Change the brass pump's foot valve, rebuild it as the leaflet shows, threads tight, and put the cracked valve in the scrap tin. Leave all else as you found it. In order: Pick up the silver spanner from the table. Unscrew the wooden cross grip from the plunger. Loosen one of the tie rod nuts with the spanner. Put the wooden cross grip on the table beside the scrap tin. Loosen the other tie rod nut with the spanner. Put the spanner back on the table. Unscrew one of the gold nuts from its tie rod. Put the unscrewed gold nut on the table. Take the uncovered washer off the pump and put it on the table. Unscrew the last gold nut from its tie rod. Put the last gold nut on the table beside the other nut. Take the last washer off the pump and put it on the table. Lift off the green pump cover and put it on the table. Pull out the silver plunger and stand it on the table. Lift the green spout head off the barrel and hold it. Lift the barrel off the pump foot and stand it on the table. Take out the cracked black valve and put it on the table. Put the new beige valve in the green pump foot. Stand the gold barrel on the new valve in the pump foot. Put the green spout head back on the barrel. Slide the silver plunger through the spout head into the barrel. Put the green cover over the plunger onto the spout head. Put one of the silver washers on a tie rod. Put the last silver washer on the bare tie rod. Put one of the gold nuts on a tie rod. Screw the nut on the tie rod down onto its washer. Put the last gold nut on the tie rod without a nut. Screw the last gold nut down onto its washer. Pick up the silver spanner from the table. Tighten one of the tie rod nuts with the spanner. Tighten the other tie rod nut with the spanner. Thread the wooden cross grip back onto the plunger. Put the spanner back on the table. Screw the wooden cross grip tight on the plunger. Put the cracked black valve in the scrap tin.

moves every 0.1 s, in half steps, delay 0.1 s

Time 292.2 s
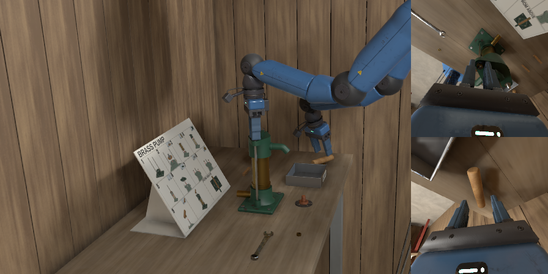C516 R609667744529594519444500583051e651586685 L532619647500600500479500598021e594573598

L500500500500384500500
L500498500500386500500
L500498500500386500500
L500500500500384500500
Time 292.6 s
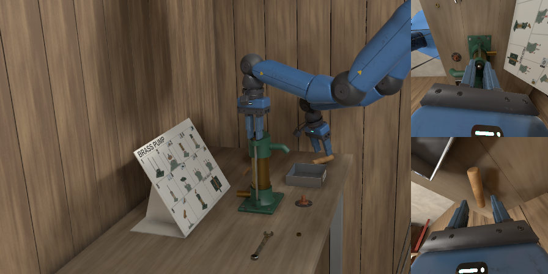C516 R609667744529594519444500583051e651586685 L532619647500600500411500546021e594573598

L502500499500384500500
L502500499500386500500
L500500500500386500500
L500498500500384500500
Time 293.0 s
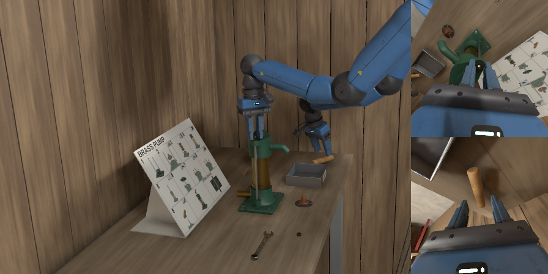C516 R609667744529594519444500583051e651586685 L533619647500600500408500462021e594573598

L500498500500384500500
L500500500500386500500
L500500500500386500500
L500500500500384500500
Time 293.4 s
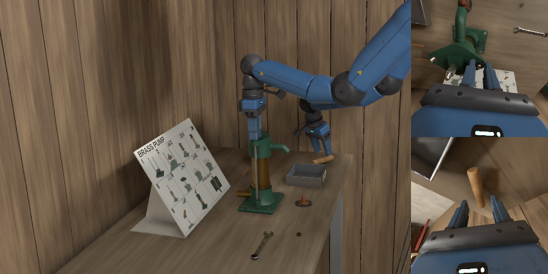C516 R609667744529594519444500583051e651586685 L532619647500600500470500405021e594573598

L502500499500384500500
L502498499501386502500
L500498500500386500500
L500500500500384500500
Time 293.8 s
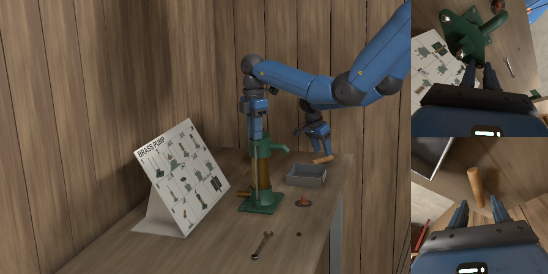C516 R609667744529594519444500583051e651586685 L533619647500600500554500416021e594573598

L500500500500384500500
L502500499500386500500
L500498500500394500488
L500498500500434500500
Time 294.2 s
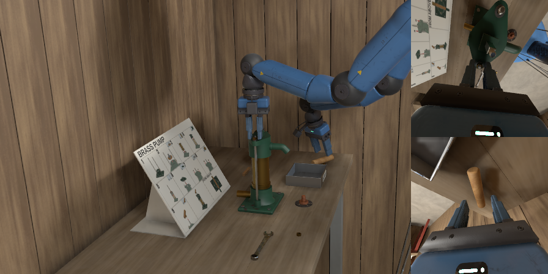C516 R609667744529594519444500583051e651586685 L533619647500600500599500486021e594573598

L500500500500476500500
hold
L499500498501508502500
L499500498501548502500
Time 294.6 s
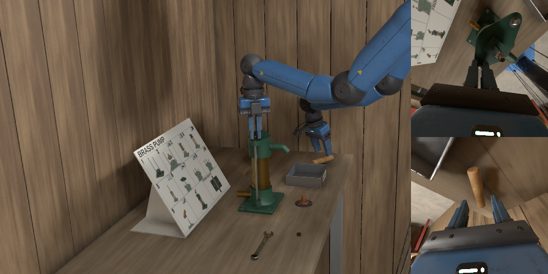C516 R610667744529594519444500583051e651586685 L533619647500600500600500505012e594573598

L499500498500592500500
L499500498500612500500
L499500498500614500500
L499500498500614500500
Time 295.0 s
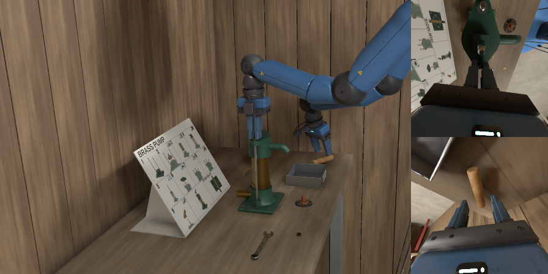C516 R610667744529594519444500583051e651586685 L533619647500600500581500442012e594573598

L499500498500616500500
L499500498500616500500
L499500498500614500500
L499500498500614500500
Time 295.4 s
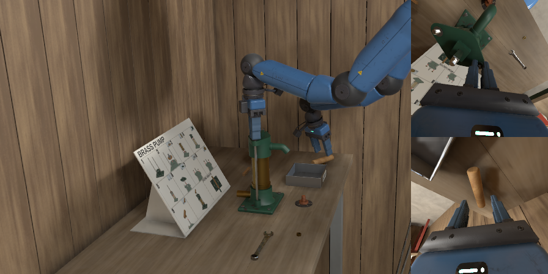C516 R610667744529594519444500583051e651586685 L533619648500600501507501400012e594573598

L499500498500616500500
L499500498498616501500
L499500498501614502500
L499500498500614500500
